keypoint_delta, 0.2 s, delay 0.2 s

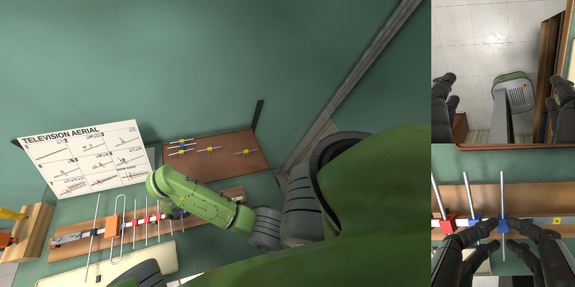R -135 685 156, 1 100 -8, 97 1 23, 9, tips 19 -13 146, 18 12 147, -18 11 147, -18 -12 147. L -484 627 -310, 0 100 0, -15 0 99, 126, tips 18 74 147, 18 -74 147, -18 -74 147, -18 74 147. Base. Head -25 55. Camera 761, 0 82 57, 100 0 0

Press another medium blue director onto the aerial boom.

R500498506512497480494497476t500507500i500493500m500494500r500508500 L500500500 B500500500
